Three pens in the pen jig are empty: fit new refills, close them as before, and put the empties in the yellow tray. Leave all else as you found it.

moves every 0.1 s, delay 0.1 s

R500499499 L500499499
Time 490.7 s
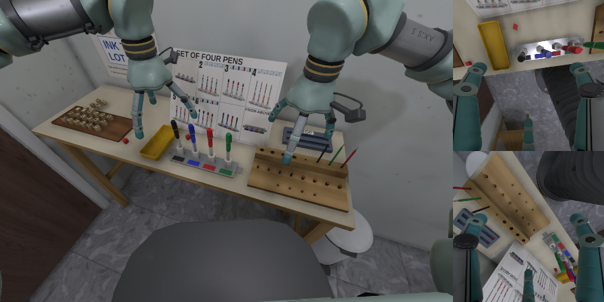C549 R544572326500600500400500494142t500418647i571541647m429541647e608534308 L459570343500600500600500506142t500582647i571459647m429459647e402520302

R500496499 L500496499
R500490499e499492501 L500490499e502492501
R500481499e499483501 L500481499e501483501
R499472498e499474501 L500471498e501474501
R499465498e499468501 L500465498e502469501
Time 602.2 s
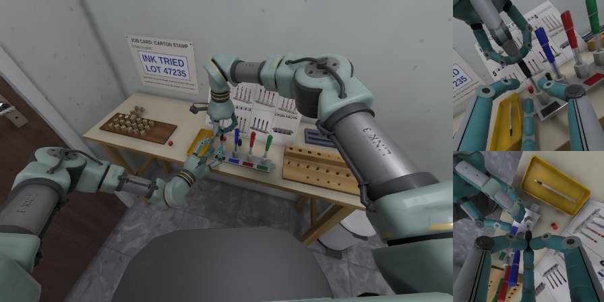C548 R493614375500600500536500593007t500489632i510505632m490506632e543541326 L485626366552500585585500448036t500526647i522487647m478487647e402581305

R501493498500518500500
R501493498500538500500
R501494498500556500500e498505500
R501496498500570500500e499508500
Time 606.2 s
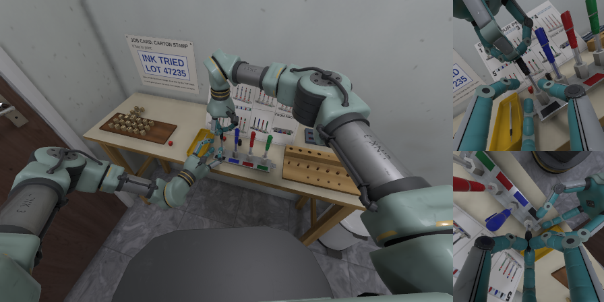C548 R493613374500600499400500494007t500489632i511504632m491507632e545548327 L486626366552500585585500448036t500526647i522487647m478487647e402580305

R501504499500493500500t500499500i501500500m499500500
Rt500498500i502501500m498501500
Rt500497500i503501500m497502500
hold
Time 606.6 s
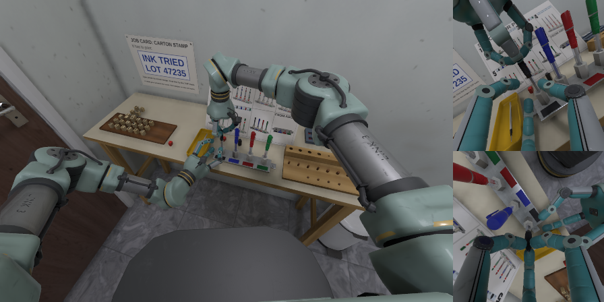C548 R493614375501600499401500488012t500487632i513505632m489508632e544548327 L485626366552500585585500448036t500526647i522487647m478487647e402580305

R501497498i501501500m499501500
R501486498t500499500i500501500m499500500
R503474500501499501500t500496500i503504500m496501500
R512463506501493501500t500495500
R524461514501485501500
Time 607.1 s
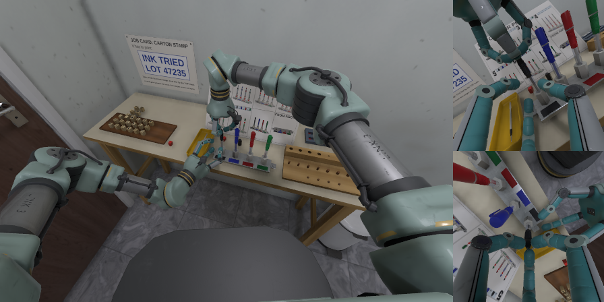C548 R493610375500600500401500487017t500484632i514507632m486509632e545545327 L485626366552500585585500448036t500526647i522487647m478487647e402580305

R539473525500478500500
R550492532500473500500
R548521531500471500500m499500500
R540545525501470500500
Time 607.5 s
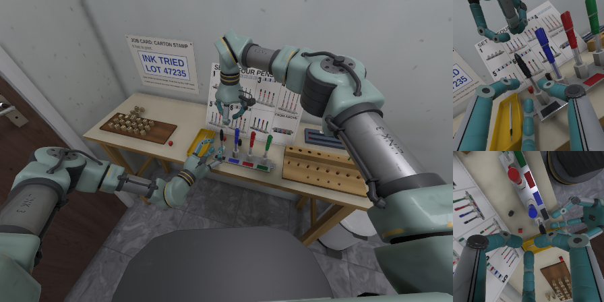C548 R504603383500600500406500465022t500481632i516509632m484510632e548542327 L486626366552500585585500448036t500526647i522487647m478487647e402580305

R525563515501469500500
R514569507501471500500
R506563501501478500500
R502551499501486500500
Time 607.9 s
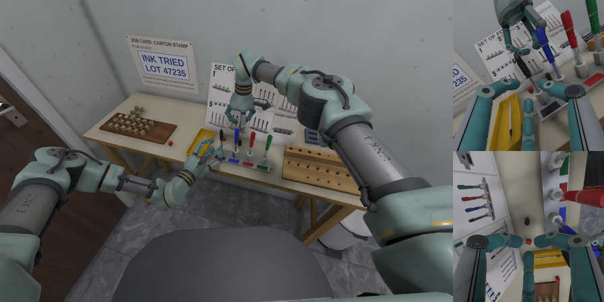C548 R513624395499600500422499438022t500481632i516509632m484510632e546557333 L486628372553500585585500447036t500526647i522487647m478487647e402582313

R501533498
hold
hold
hold
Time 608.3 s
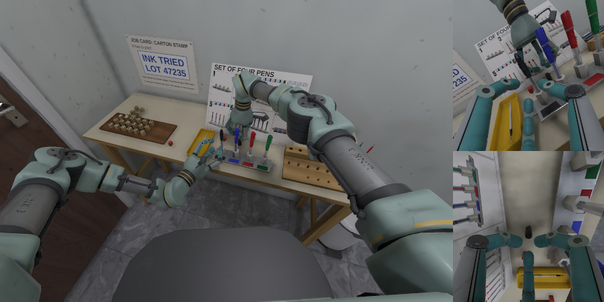C548 R512633389499600500428500431022t500481632i516509632m484510632e544560326 L485626366552500585585500448036t500526647i522487647m478487647e402580305

hold
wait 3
R501498496
R501498495
hold
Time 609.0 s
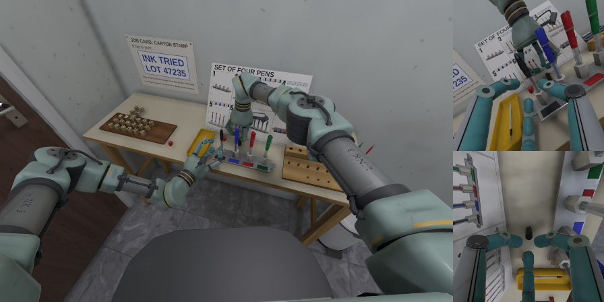C548 R512633389499600500428500431022t500481632i516509632m484510632e544560326 L485626366552500585585500448036t500526647i522487647m478487647e402580305

hold
hold
hold
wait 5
R500508498
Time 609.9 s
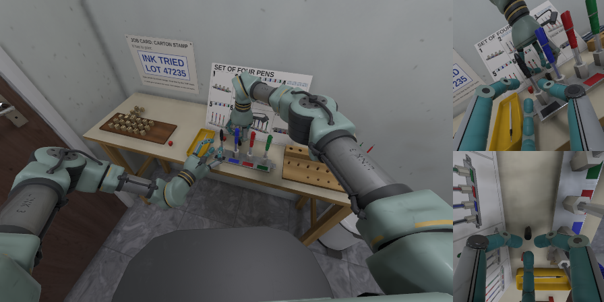C548 R512633389499600500428500431022t500481632i516509632m484510632e545560326 L485626366552500585585500448036t500526647i522487647m478487647e402580305

R500518499
R499524498
R500523498
R500515497
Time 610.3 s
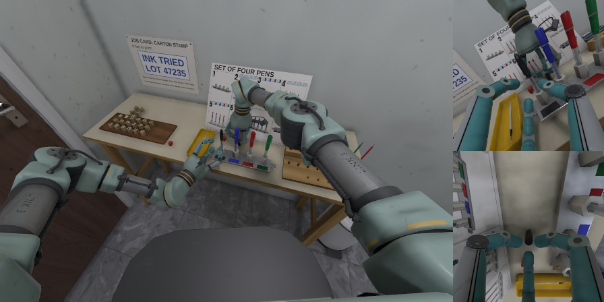C548 R513641396499600500427500431022t500481632i516509632m484510632e539567331 L486628373553500585585500447036t500526647i522487647m478487647e402582313

R501507496
hold
hold
hold
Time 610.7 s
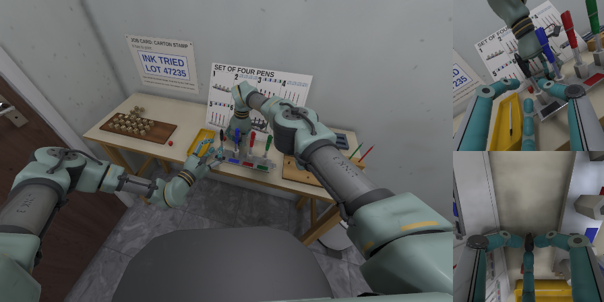C548 R512642389499600500428500431022t500481632i516509632m484510632e537567324 L486626366552500585585500448036t500526647i522487647m478487647e402580305

Rt500504500i496498500m503498500
R501498496m504498500
Rt500504500i496498500m504498500
Rt500504501i496498500m504497500
